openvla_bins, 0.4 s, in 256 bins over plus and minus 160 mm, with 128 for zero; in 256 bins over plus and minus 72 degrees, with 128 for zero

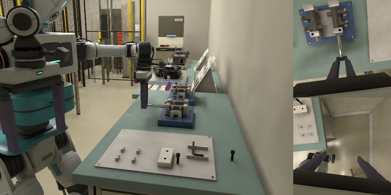R -255 89 602, 0 96 28, -43 25 -87, 128. L -10 35 1176, 0 96 28, -20 27 -94, 20. Base. Camera 1282, 0 -96 -28

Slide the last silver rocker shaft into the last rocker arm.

128 128 128 128 128 128 255 135 128 126 128 128 128 0 128 128 128
